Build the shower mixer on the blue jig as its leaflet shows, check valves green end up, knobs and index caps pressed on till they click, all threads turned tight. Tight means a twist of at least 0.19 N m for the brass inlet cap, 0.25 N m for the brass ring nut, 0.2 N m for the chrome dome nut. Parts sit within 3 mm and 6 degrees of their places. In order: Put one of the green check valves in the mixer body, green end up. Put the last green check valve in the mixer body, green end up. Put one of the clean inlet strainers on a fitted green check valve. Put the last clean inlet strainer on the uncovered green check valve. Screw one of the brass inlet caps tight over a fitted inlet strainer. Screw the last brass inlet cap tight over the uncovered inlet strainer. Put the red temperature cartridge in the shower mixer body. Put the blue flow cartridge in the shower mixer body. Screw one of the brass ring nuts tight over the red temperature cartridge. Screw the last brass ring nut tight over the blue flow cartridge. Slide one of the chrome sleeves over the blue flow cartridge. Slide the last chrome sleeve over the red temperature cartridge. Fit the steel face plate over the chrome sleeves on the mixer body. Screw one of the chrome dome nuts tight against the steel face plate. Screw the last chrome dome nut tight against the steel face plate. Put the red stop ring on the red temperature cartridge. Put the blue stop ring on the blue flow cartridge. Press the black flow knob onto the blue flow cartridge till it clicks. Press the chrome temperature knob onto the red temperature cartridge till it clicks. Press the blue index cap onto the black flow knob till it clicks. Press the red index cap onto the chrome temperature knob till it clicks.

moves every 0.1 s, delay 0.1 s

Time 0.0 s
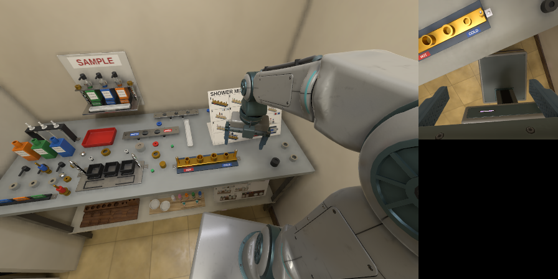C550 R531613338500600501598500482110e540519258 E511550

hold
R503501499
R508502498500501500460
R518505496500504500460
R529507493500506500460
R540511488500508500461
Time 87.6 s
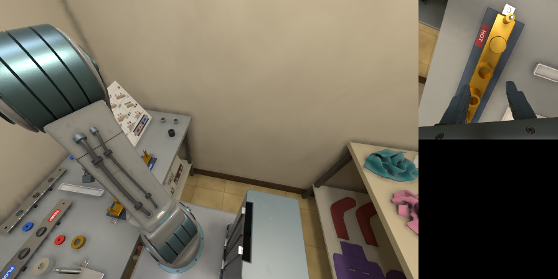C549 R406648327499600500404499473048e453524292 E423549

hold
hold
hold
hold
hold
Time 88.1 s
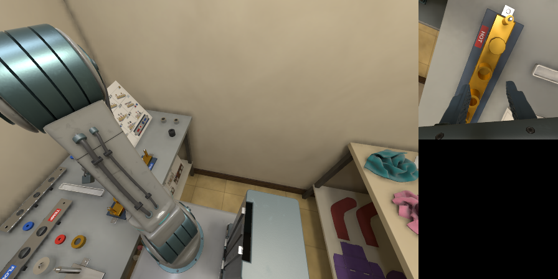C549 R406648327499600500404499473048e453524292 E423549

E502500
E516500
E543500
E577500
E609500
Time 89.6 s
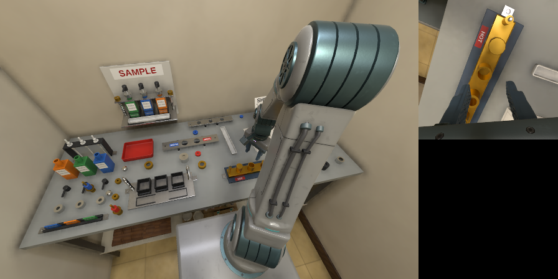C549 R550648356500600501436499576048e538524299 E488549

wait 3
R497500505
R494500513
R489501525502500498500
R486502534503500496500
R485503540505500493500
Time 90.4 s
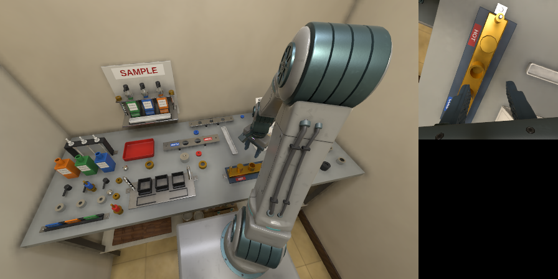C549 R548648362501600502436499577048e538525302 E488549

R487504544507500491500
R489505544509501489500
R492506543510501488500
R495507542511501487500
R497507541512500487500
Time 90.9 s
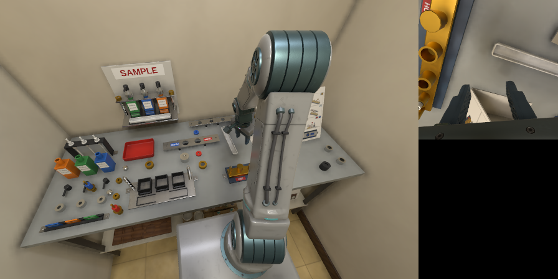C549 R542650384517598514437500577048e530530315 E488549

R499507540512500486500
R501507539512501485500
R504508539512501485500
R506509538512501485500e444532520
R508509538512501486500
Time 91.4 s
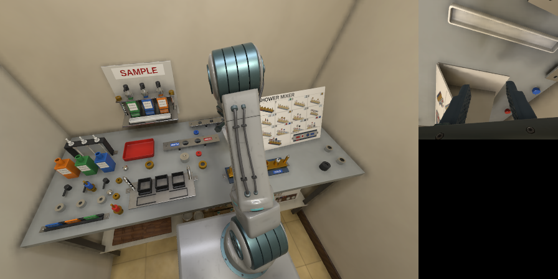C549 R542654404540586532438500578048e511540326 E488549

R509509540512500486500
R513511541511500487500
R516513541509501488500
R521515542507501491500
R525517543504501494500
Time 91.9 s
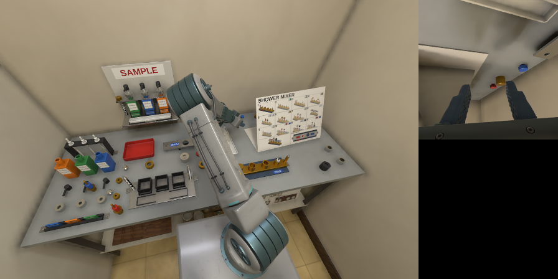C549 R547660425558567546439500579048e488562338 E488549

R530518541
R533519539501501499500
R536519537
R538518534
R539516529
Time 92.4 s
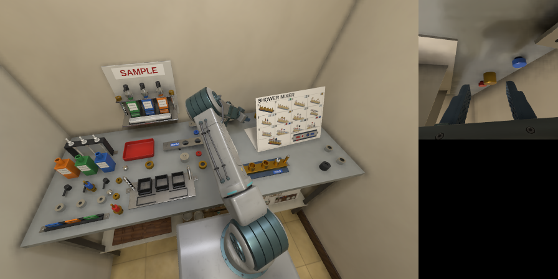C549 R561669447563562547440500580048e499580354 E488549

R537513524
R528509517
R519506510
R510503504
hold
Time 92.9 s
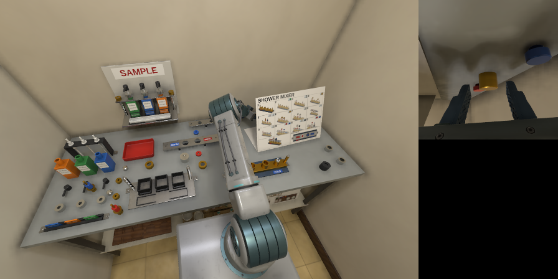C549 R576675458563562547440500580048e515590361 E488549

R501499500
hold
hold
hold
R504503503
R508507506
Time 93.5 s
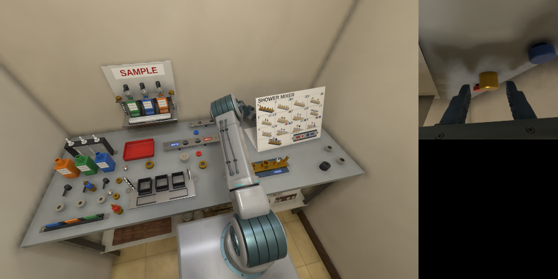C549 R577675458563562548440500580048e515590362 E488549

R512509508
R512508509
R510505508
R507504506
R504501503
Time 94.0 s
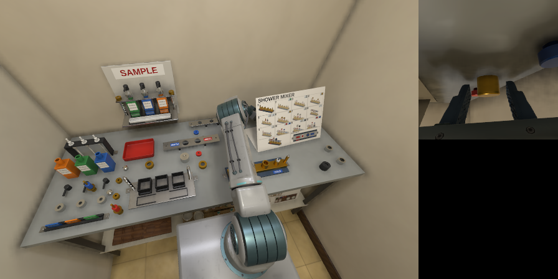C549 R582679462563562547440500580048e522596364 E488549

hold
hold
R500500500500500500460
R500500500500500500460
R500500500500500500469
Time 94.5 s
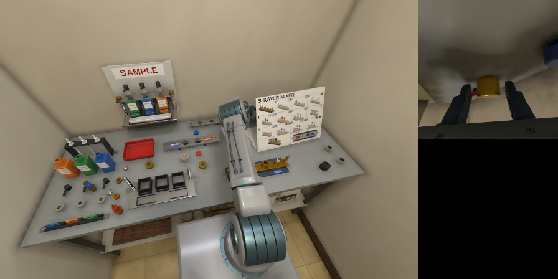C549 R583679463563562548440500580031e523597364 E488549

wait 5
R496496497
R491491494
R481485487
R472483479
R464483472500501500500
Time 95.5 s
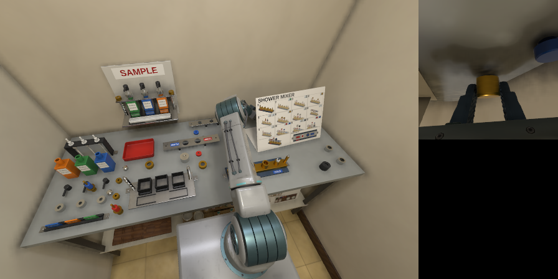C549 R579676460563562548439500580031e518592363 E488549

R462485467
R463487463
R465488460e454478474
R468488457e454481471
R472489454
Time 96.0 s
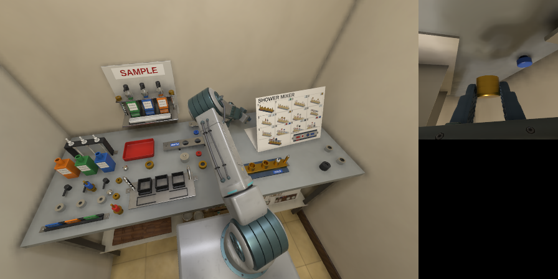C549 R561669443562562548440499580031e496578352 E488549

R478489452
R483489450
R489489448499503500500
R495489446500507500500
R504490446500511500500
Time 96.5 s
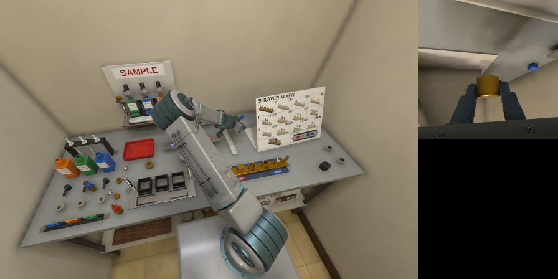C549 R550663418563562547441499580031e475570334 E488549

R511490447499513500500
R519491449499516499500
R524492451500518499500
R528494454500520500500
R532495457499522500500
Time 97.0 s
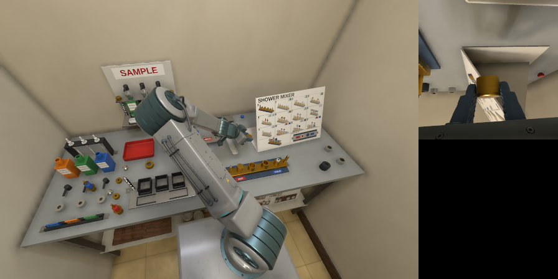C549 R556658391572562531461499592031e472561324 E488549

R536497460499523500500
R537499463500523500500
R539501466500523500500e525499520
R540504470499523500500e527503524
R537509477499519500500
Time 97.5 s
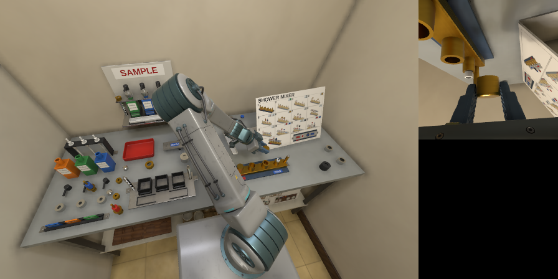C549 R574657371578563500501499600031e484556330 E488549

R531513483500515500500
R520514490500509500500
R510513496
R504508499
hold
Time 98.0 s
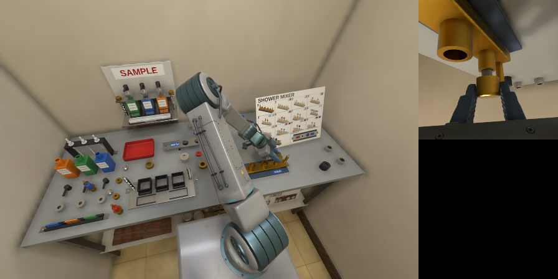C549 R587664363576563482524500597031e493562341 E488549

hold
hold
R500502500
R500505500
R500506500
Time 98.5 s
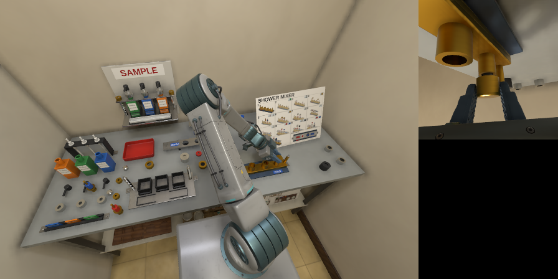C549 R588665363576563482523500597031e494563342 E488549

R500505500
R500503500
R500502500
R500501500
hold
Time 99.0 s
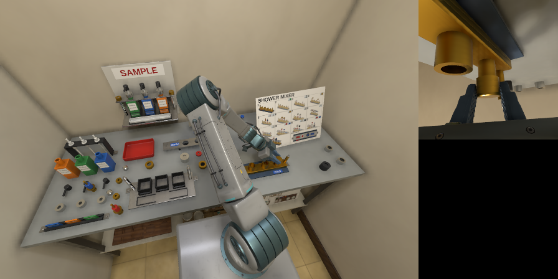C549 R588667363576563482523500597031e493565343 E488549

hold
R500500500500500500510
R500500500500500500509
hold
hold
R500500500501500504500
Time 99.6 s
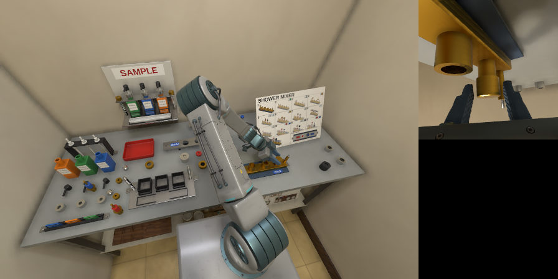C549 R588667363576563482523500597040e493565343 E488549

R500500500502500510500
R501500499504500515500
R501501499504500517500
R500501500504500518500
R500501500504500518500
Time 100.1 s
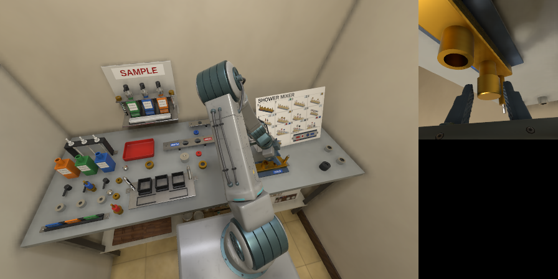C549 R588667363561578486523500597040e507553340 E488549

R501501500505500518500
R500501500505500518500
R500501500504500517500
R501501500504500517500
R500501501504500518500
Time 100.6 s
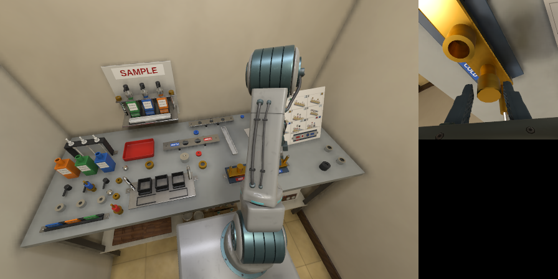C549 R588668362534594492523500597040e534541331 E488549

R499501500504500518500
R498502500504500518500
R497502501505500518500
R497501501504500514500
hold
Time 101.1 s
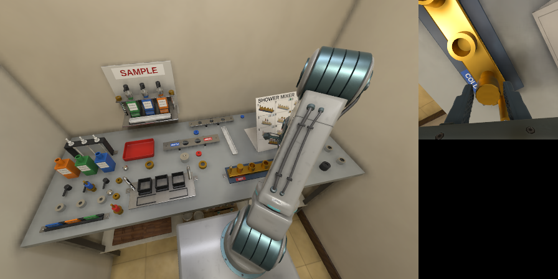C549 R588668363504600500523499597040e558538321 E488549

hold
hold
R501500500500501501500
hold
R500500500500500500500
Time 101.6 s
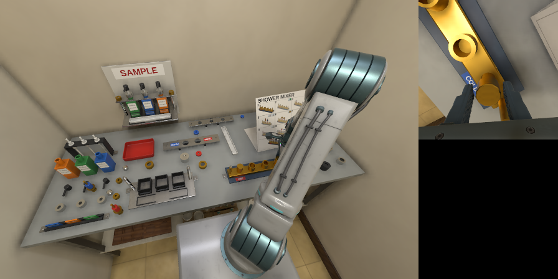C549 R587668363500600500523499597040e562538319 E488549

R499500500500489500500
R499500500500471500500
R500500500500458500500
R500500500500454500500
R500500500500453500500
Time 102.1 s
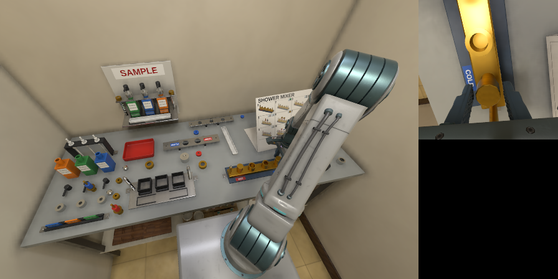C549 R587668363500600500480500598040e565538317 E488549

R500500500500453500500e512502493
R500500500500453500500
R500500499500453500500e520504488
R500500499500463500500
R501500500501481501500e513503491
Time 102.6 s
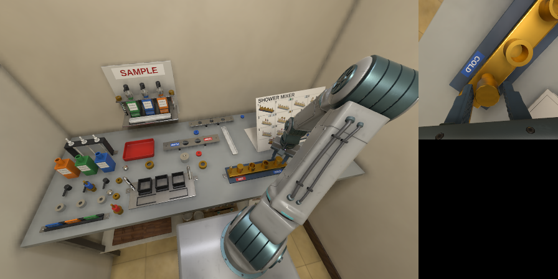C549 R587668363501600500413501550040e572540312 E488549

hold
R500500500500500500500
hold
R500500500500501500460
R500500500
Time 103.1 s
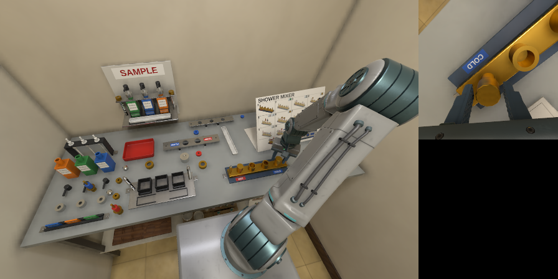C549 R587668363500600500409500542039e575540310 E488549

hold
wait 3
R500500500500522500500e501500500
R500500500500545500500
R500500500500556500500
R500500500500556500500
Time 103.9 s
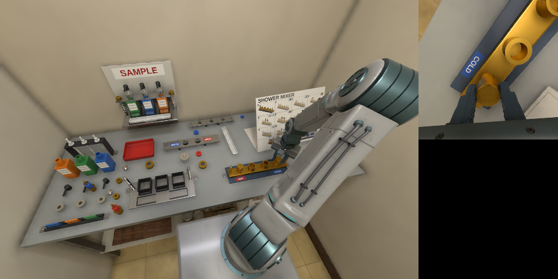C549 R587669363500600501426500568031e575540311 E488549

R500500500500556500500
R500500500500556500500
R500500500500556500500
R500500500499556500500
R500500500499556500500
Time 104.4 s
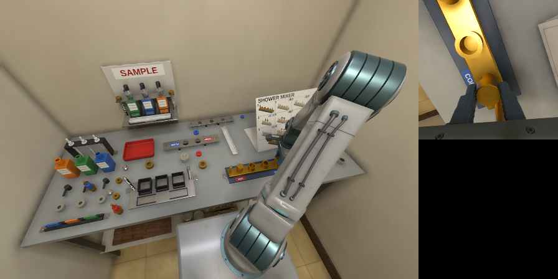C549 R587669363500600501519499598031e566538316 E488549

R500500500500556500500
R500500500500556500500
R500500500500556500500
R500500500500556500500
R500500500500556500500
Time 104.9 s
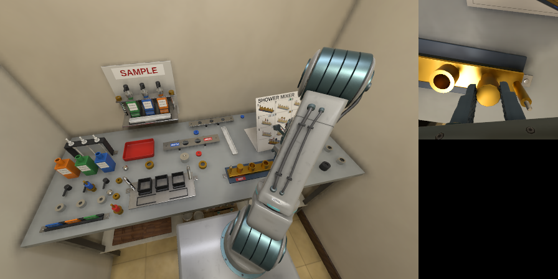C549 R587669363500600501593499536031e558538321 E488549

R500500500500556500500
R500500500500556500500
R500500500500556500500
R500500500500556500500
R500500500500556500500
